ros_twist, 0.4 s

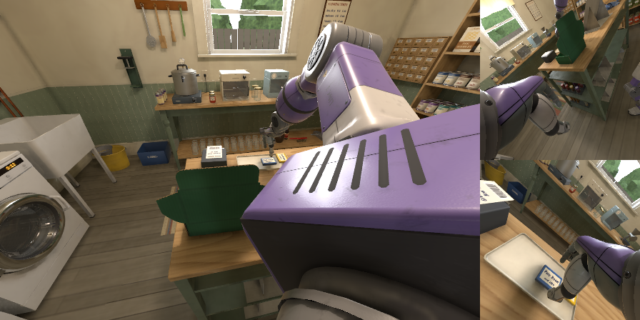R 384 -687 977, -6 -6 -100, 75 -67 -1, 41, tips 15 8 124, 15 85 125, 6 44 74, -10 40 66. L 478 240 1036, -5 -9 -99, -16 98 -8, 22, tips 15 -21 124, 15 -73 125, 7 -43 74, -10 -40 66. Base. Head -54 36. Camera 111 -71 1389, 47 -66 -58, -81 -58 0

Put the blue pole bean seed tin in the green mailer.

right_twist: {linear: {x: 0.003, y: -0.051, z: -0.079}, angular: {x: -0.01, y: 0.01, z: -0.17}}
right_gripper: {position: 0.041}
right_thumb: {thumb_x: 0.000, thumb_y: 0.000, thumb_z: 0.000}
right_index: {index_x: 0.000, index_y: 0.000, index_z: 0.000}
right_middle: {middle_x: 0.000, middle_y: 0.000, middle_z: 0.000}
right_ring: {ring_x: 0.000, ring_y: 0.000, ring_z: 0.000}
left_twist: {linear: {x: 0.000, y: 0.000, z: 0.000}, angular: {x: 0.00, y: 0.00, z: 0.00}}
left_gripper: {position: 0.022}
left_thumb: {thumb_x: 0.000, thumb_y: 0.000, thumb_z: 0.000}
left_index: {index_x: 0.000, index_y: 0.000, index_z: 0.000}
left_middle: {middle_x: 0.000, middle_y: 0.000, middle_z: 0.000}
left_ring: {ring_x: 0.000, ring_y: 0.000, ring_z: 0.000}
cmd_vel: {linear: {x: 0.000, y: 0.000}, angular: {z: 0.000}}
head: {pan: 0.00, tilt: 0.00}
